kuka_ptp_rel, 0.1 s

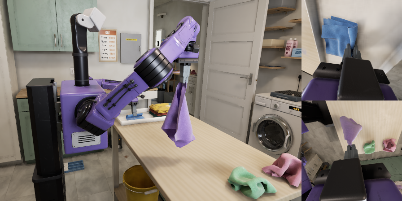R joints 144 39 71 84 7 -143 11, 451 -201 1230, -1 1 -100, 100 3 -1, 2. L joints 118 88 54 94 -42 -96 -146, 443 470 870, 1 -31 -95, -3 95 -31, 10. Torso joints 697. Base. Camera -8 -959 1357, 37 90 -24, 93 -37 2

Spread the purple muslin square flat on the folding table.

R: GRIP(0.0)
L: PTP_REL {A1 0.39, A2 0.12, A3 0.17, A4 1.49, A5 -3.21, A6 -0.26, A7 2.03}
L: GRIP(24.0)
